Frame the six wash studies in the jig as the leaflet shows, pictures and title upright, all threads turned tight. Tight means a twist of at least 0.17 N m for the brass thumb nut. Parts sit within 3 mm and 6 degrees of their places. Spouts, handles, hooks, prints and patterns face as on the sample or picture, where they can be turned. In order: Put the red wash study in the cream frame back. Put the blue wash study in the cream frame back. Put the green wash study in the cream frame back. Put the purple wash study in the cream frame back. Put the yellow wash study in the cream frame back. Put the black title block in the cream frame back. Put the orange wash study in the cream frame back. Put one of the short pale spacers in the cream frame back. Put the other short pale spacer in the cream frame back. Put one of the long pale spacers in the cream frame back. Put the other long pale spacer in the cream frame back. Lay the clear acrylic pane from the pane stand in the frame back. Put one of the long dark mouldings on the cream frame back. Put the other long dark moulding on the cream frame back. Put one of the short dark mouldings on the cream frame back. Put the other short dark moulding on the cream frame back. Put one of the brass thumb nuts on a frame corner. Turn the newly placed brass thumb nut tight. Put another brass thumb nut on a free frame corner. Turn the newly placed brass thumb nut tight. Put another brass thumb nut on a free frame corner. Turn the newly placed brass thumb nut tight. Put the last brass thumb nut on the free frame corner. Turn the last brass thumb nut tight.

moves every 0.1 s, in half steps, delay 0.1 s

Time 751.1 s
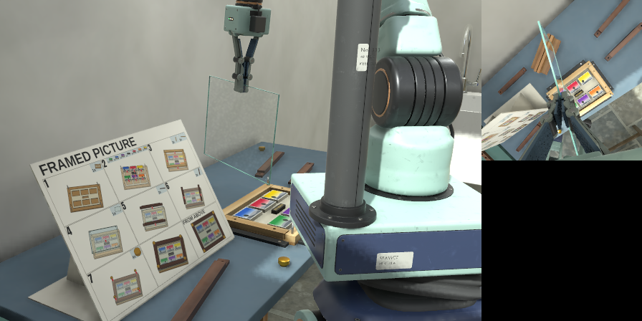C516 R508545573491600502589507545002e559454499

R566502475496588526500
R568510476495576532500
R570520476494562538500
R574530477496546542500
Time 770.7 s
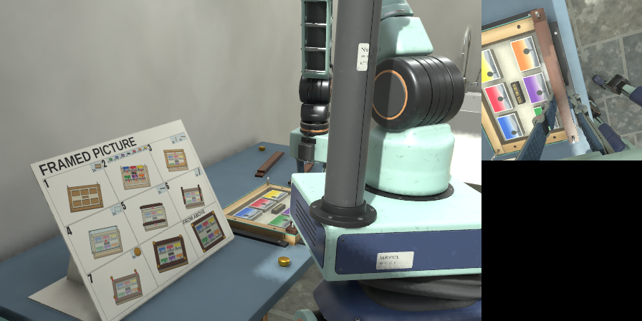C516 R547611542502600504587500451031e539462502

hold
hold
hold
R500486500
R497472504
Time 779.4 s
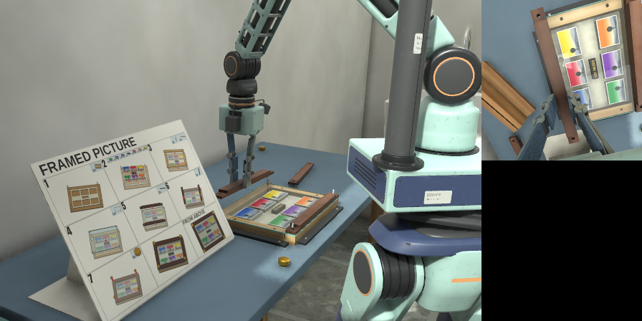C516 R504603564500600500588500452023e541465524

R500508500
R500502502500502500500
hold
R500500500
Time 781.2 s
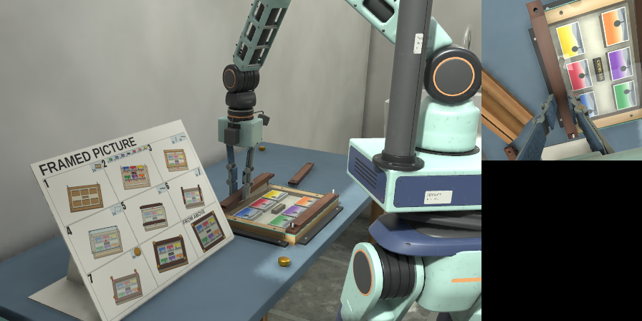C516 R504609566501600502587500451023e538469526

R500500502500500500500
R500500502500500500500
hold
R500500500
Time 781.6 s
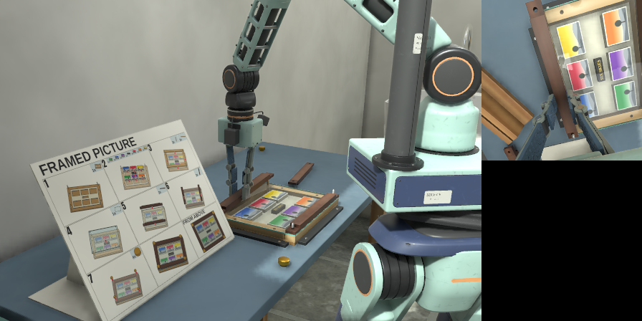C516 R504609566501600501587500451023e538469526

hold
hold
R500498500495500503500
R502498498489498506500
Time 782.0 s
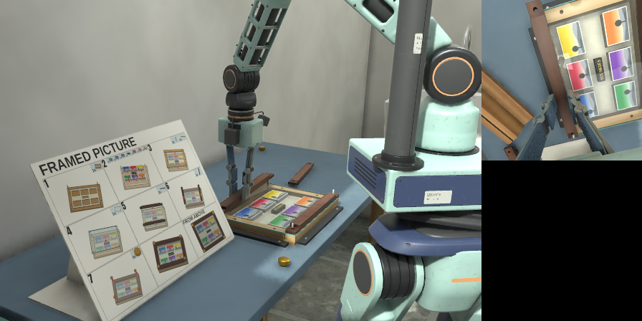C516 R504609566500600500587500451023e538469527

R502498498487498508500
R500504498
R498508498
R498512498
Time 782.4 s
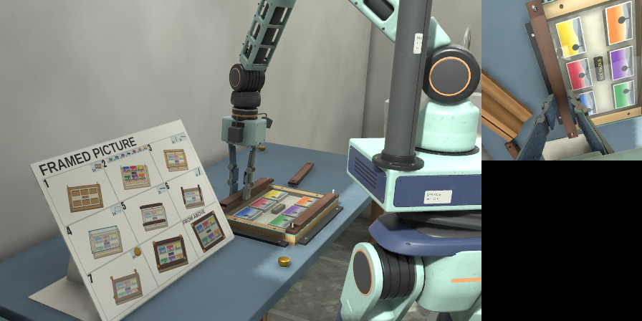C516 R505610566496600494588501452023e541468533

R498512498
R500512498
R500510498
R500500500
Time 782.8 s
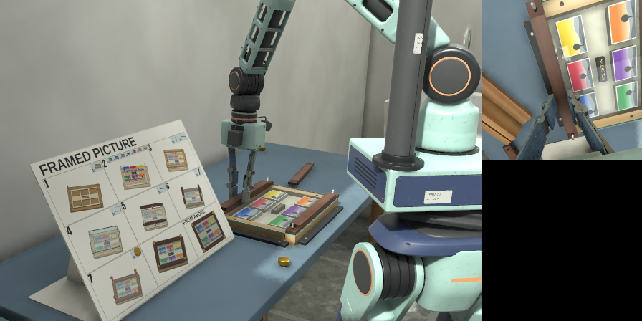C516 R504612566496600494588501452023e540470533

hold
hold
hold
hold
hold
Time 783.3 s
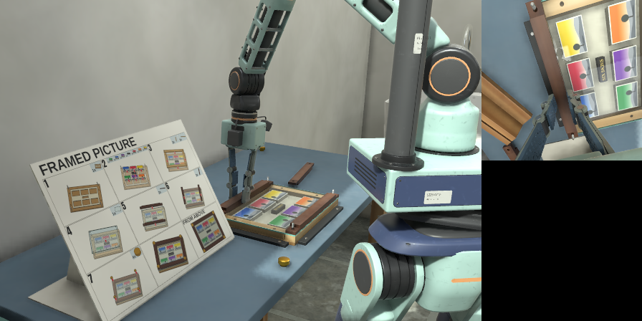C516 R504612566496600494588500452023e540469533

R500500498
R501498496498500502500
R503498496495500503500
R503502496495502503500
R502508498
R502512498
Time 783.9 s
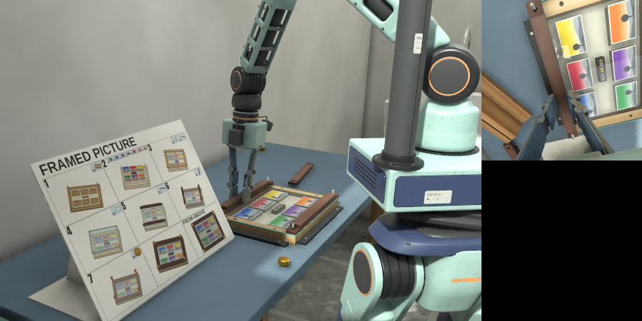C516 R505612565495600494588501452023e541469534

R502512498
R500500498498500500500
hold
hold
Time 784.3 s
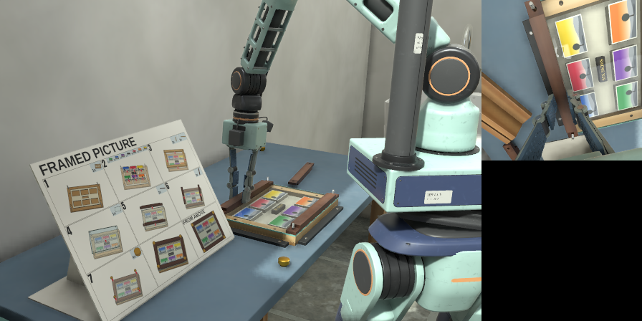C516 R505612565495600493588501452023e541469534

hold
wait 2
R500500498498500502510
R500500498498502502509
hold
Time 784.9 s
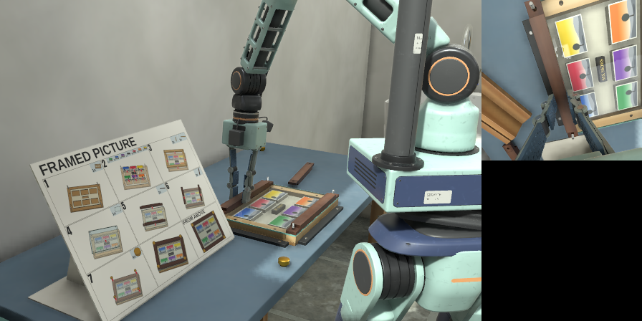C516 R505612565495600493588501452028e541469535

R500500502498500500500
hold
hold
hold
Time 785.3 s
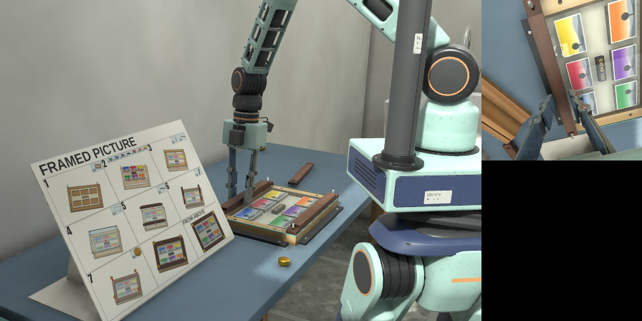C516 R505612565495600492587501451033e541469536

R500486500
R496466501
R479436507
R457414514502500500508
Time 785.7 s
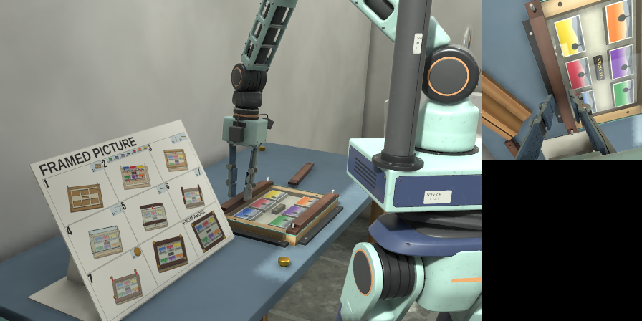C516 R504607565495599492587501451033e544465533

R429412518502498498500
R400420518
R383448509503498496500
R375474496
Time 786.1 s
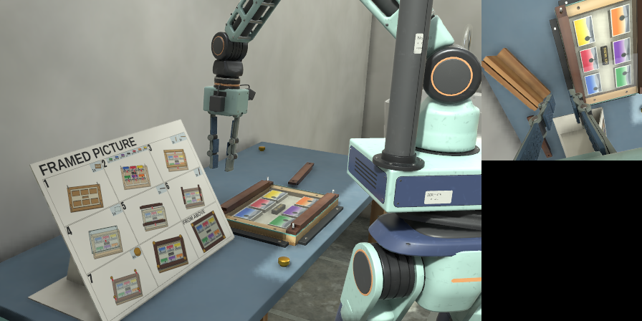C516 R487588569495600493588501452033e540467528

R374492477504500499500
R376502461
R385516443502498500500
R395530428502498500500
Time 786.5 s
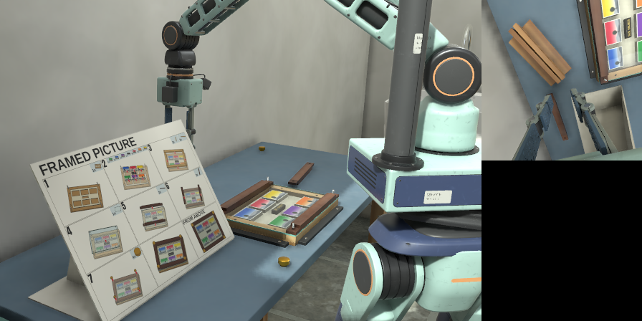C516 R460586563498600496588500453041e528482524

R407554415504498501500
R422572412
R442578425502500500500
R460572442
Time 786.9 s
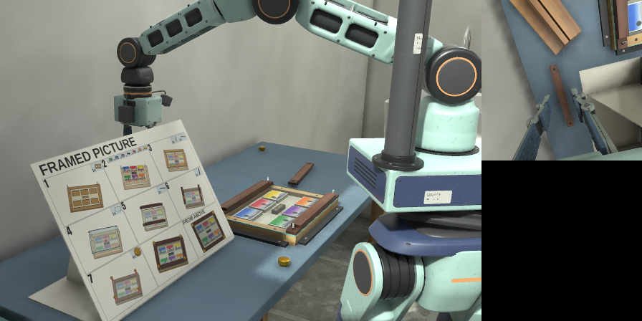C516 R441598545499600498589500454041e518501518

R479554467
R492532487
R499514496500500502500
hold
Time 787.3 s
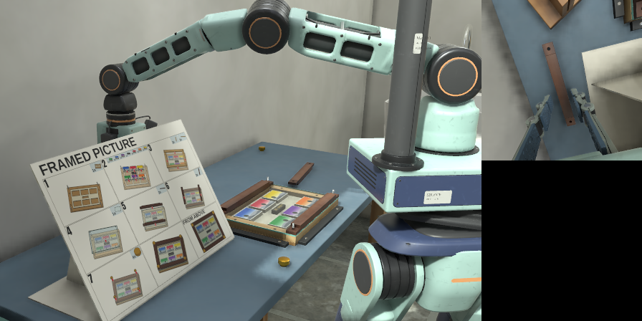C516 R437608538499600498589500454041e516508516

hold
R500500500
R500502500
R500508502502500498500
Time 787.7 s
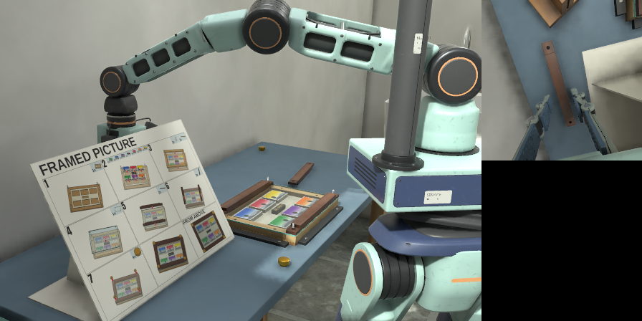C516 R437609538499600498589500454041e516508516

R500518502505500497500
R500532500
R500540500
R500534502
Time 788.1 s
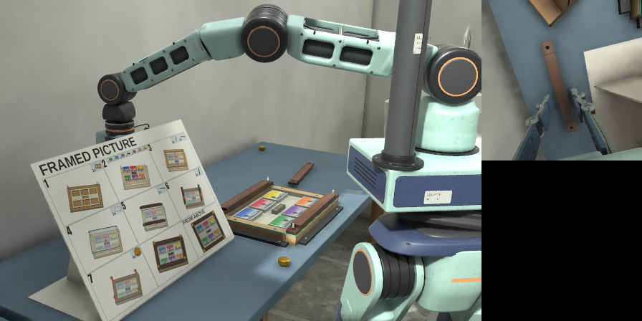C516 R437615538500600500589500454041e515513516

R500524500
R500512500
hold
hold
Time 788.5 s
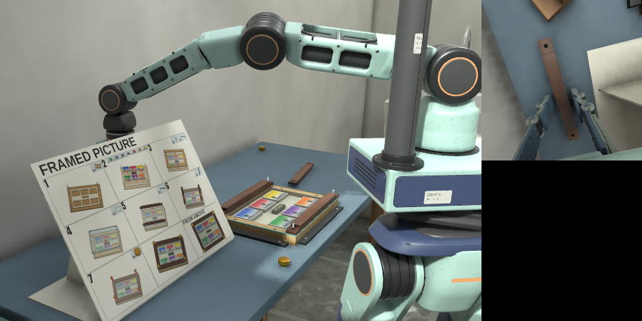C516 R437618539500600500589500454041e515515516

R500500500500500500472
hold
hold
hold
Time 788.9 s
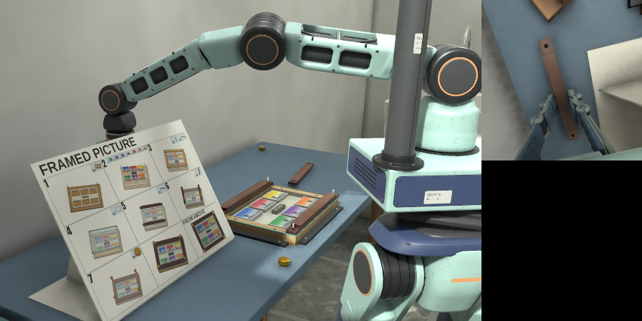C516 R437618539500600500589500454024e515515516

hold
hold
hold
hold
R500486500
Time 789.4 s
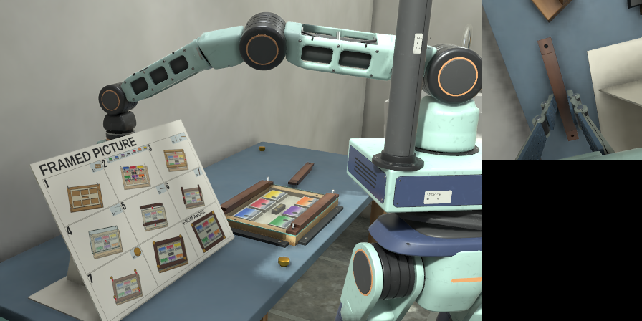C516 R437618539500600500589500454023e515515516

R502470500
R509446509
R517422525
R531398547e523416506
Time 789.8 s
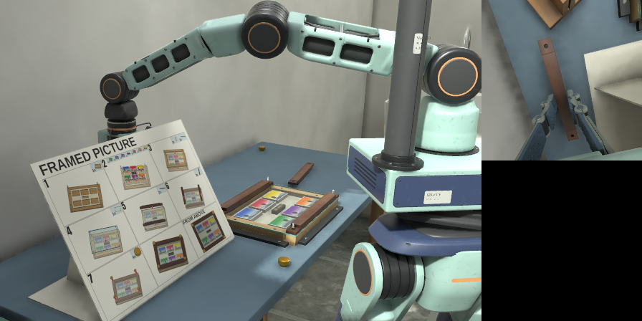C516 R438607541500600500589500454023e517505516

R549386568
R565386582
R577394592500498498500
R588416590
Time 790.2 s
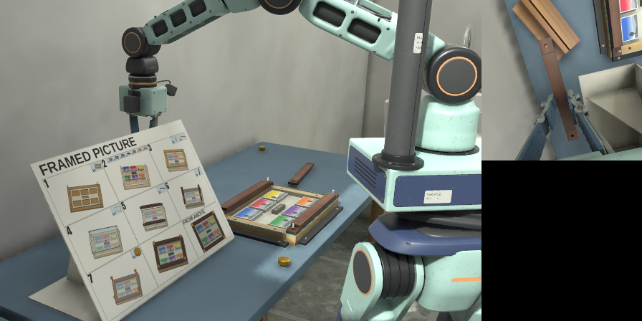C516 R452583558499600500589501454023e526484521

R598442577500494498500
R607470558502480498500
R615488539502464498500
R618496505500444498500
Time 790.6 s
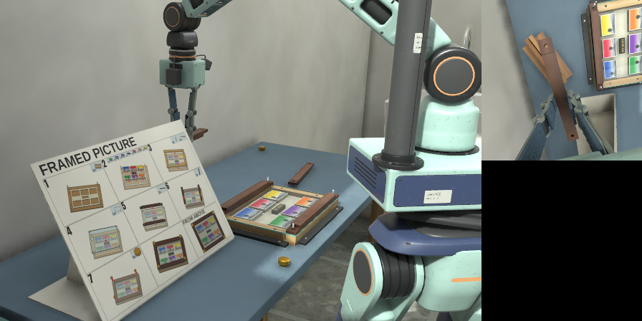C516 R475575571499600501595501468023e539467525

R615500475500430498500
R608512443500420498500
R595528421500418498500
R581550407500418498500e540470474
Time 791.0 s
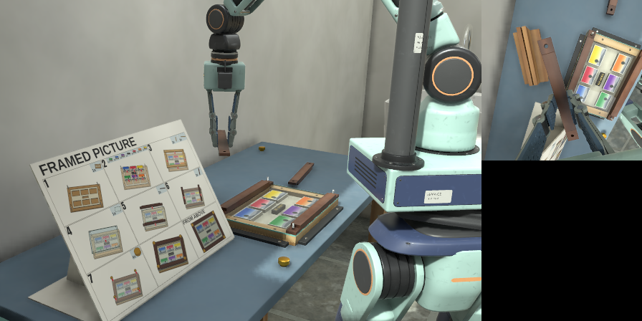C516 R498578561499600501597501524023e556453523

R572568399501418496500e520486477
R564582396501418496500e500498488
R553586405500424498500
R537580425498440500500
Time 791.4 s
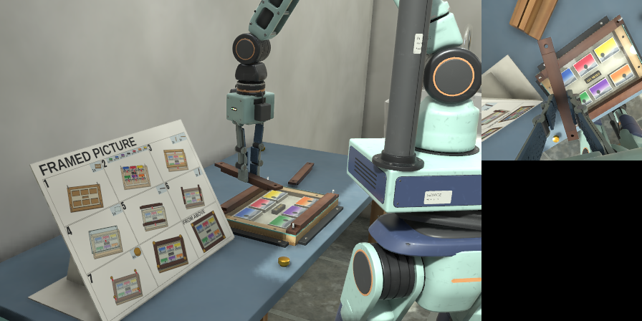C516 R512595539500600502566498575023e556452519

R524568445498458500500
R512546471498476500500
R506528489
R503512496500498500500
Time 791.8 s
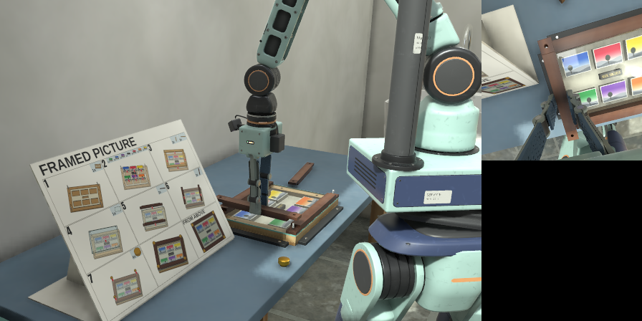C516 R515606531501600501548499588023e550457520

R500502500
hold
hold
hold
R498502502
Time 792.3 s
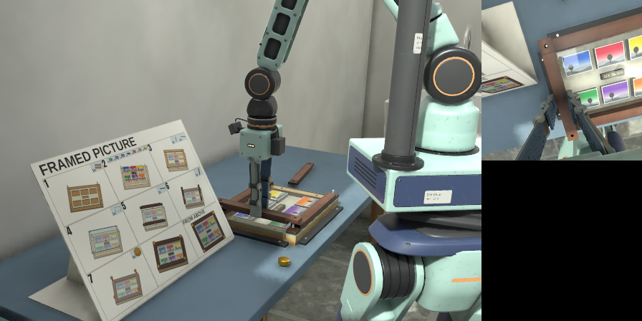C516 R515607531500600502548498588023e549457519

R495506503500500502500
R495508503
R500510500
R500510498
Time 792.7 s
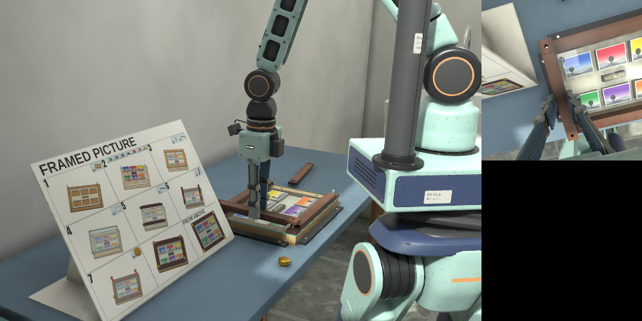C516 R515608532500600501548499588023e548458520

R498510500
R500510498
R500514500
R500516500
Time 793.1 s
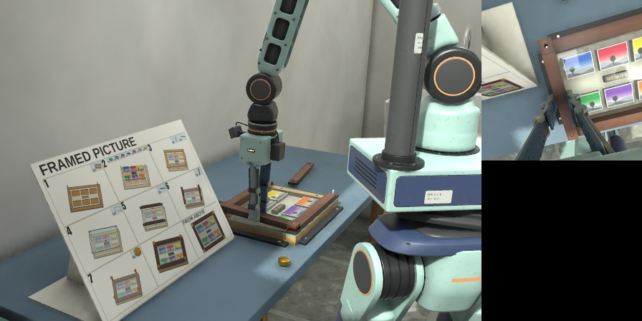C516 R515610532498600503548499588023e547459520

R498498500500500500500
R498496500498500498500
hold
R500500500500500500500
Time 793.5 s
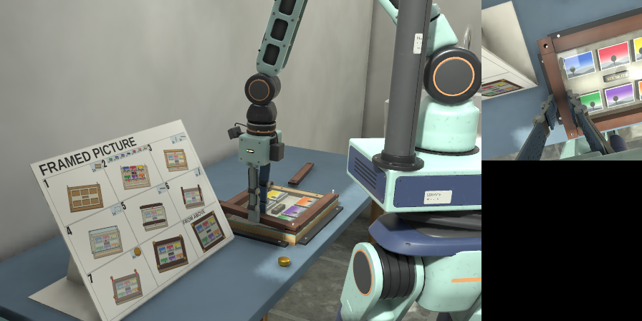C516 R514610532500600502548499588023e547459520

hold
hold
R500498500498500498500
R502498502495500493500
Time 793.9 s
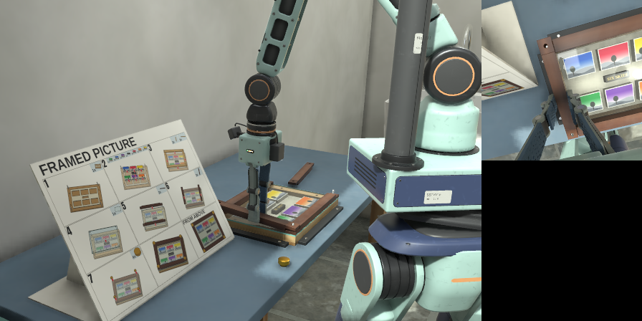C516 R514610532500600502548499588023e547459520

R502498502493500491500
R502500500497500493500
R502504498
R502510498
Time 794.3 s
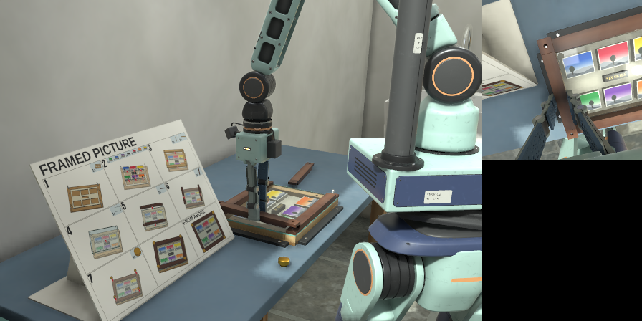C516 R514609532503600500548499588023e547459521

R502514498
R502516500
R502516500
R500500500500500500500
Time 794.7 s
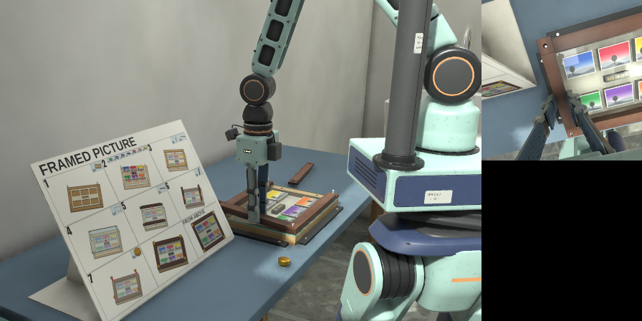C516 R514610532503600500548499588023e546460522

R500500500498500498500
hold
R500500500500500500500
hold
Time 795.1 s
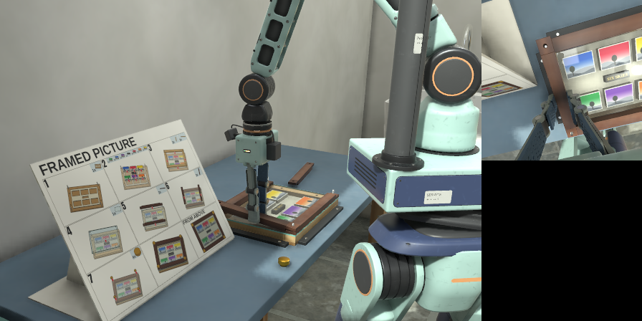C516 R514610532503600500548499588023e546460522

hold
R500500498497500495500
R498498498492502487500
R494500497489502480500
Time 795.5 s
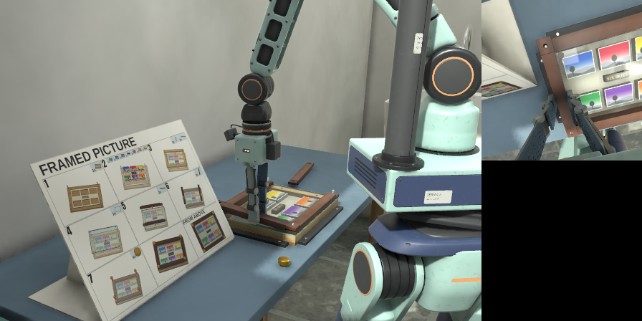C516 R514610532506600498549499587023e545461523

R496508497490500484500
R498512498
R500498498500500502500
hold
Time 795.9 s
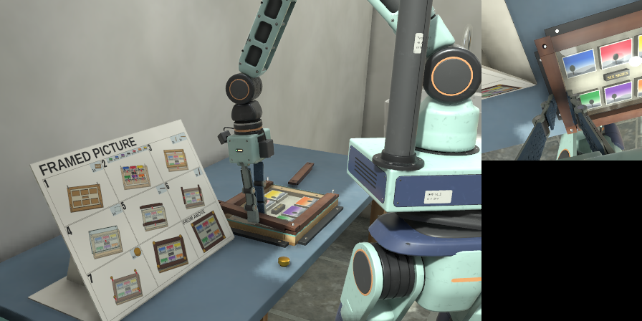C516 R514610532512599495548499587023e544462524

hold
hold
hold
hold
R498500500498500498500
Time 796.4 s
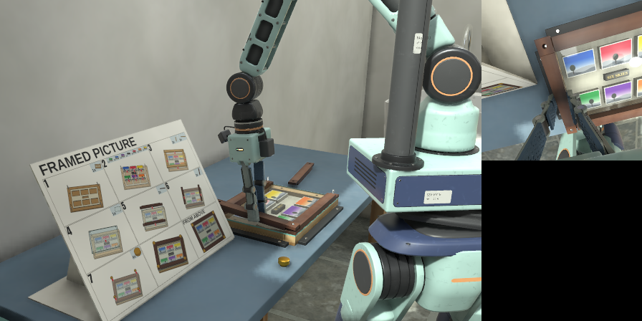C516 R514610532512599495548499588023e544462524

hold
R500500502
hold
R500500500
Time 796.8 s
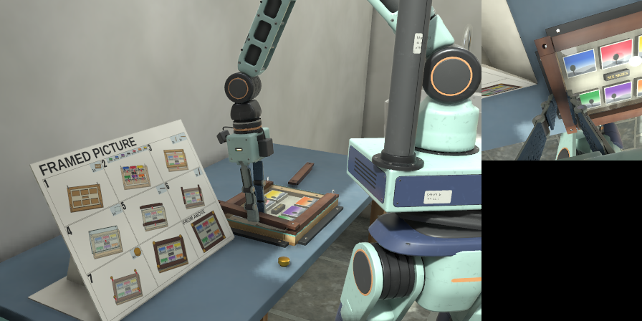C516 R514610532513599494548499588023e544463525

hold
hold
R502500500498500498500
R502502500
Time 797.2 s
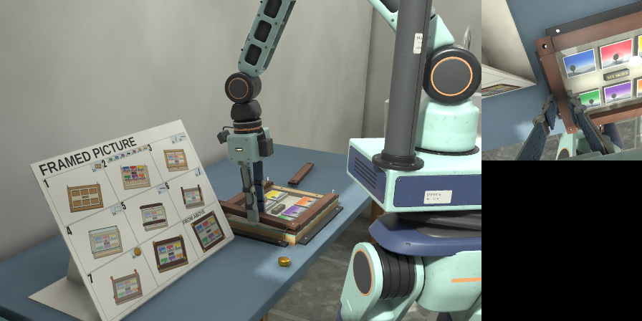C516 R514610532513599494548499588023e544463525

R500502500498500498500
R500504500499500496500
R500506500497500495500
R500508500495500495500
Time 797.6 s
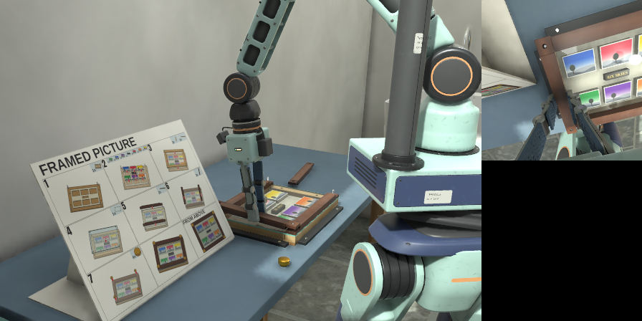C516 R514610532514599493548499587023e543463526

R500510500495500493500
R500512500
R500514498
R500500500500500500500
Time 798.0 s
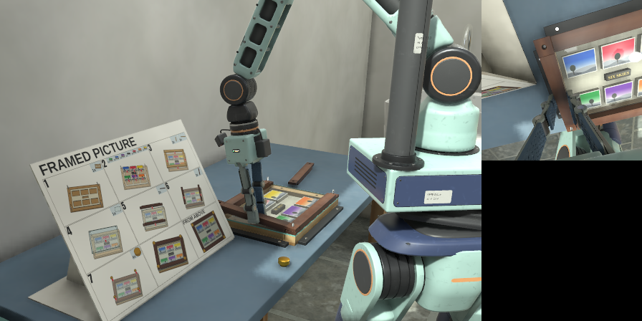C516 R514611532517598492549499587023e542465526

hold
hold
hold
hold
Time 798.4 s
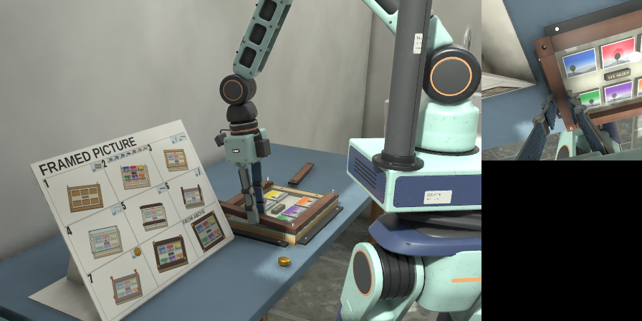C516 R514611532517598492549499587023e542465526

hold
R500500498498500498500
R502500498
R503502496
hold
R503504496
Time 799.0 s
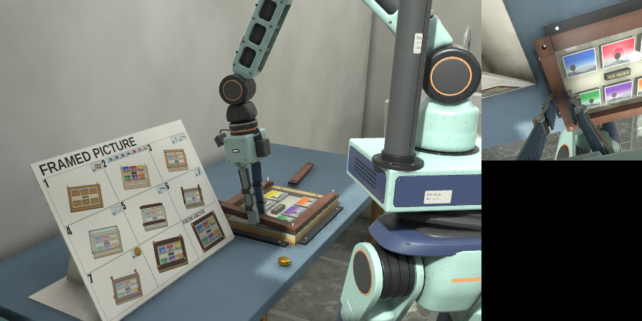C516 R514611532518598491548499588023e542465527

R502504498500500500500
hold
hold
R500502500
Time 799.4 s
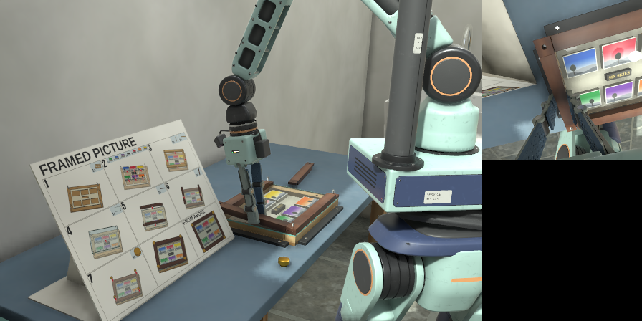C516 R514611532518598491548499588023e542465527

R500502502
R500502502
hold
hold
R500502498
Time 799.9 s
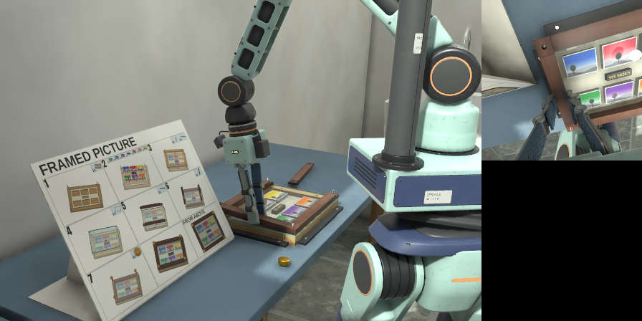C516 R514611532518598490548499588023e541466527

R502502498
R503504496
hold
R502506498
R502508498
R502510498
R502510498
hold
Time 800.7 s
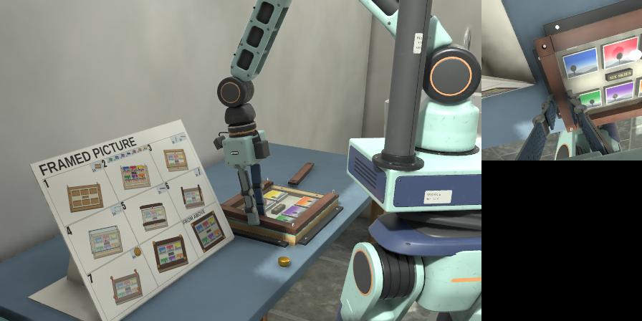C516 R514612532519598490548499588023e540466527

hold
R502504498502500502510
R502502498502500502509
hold
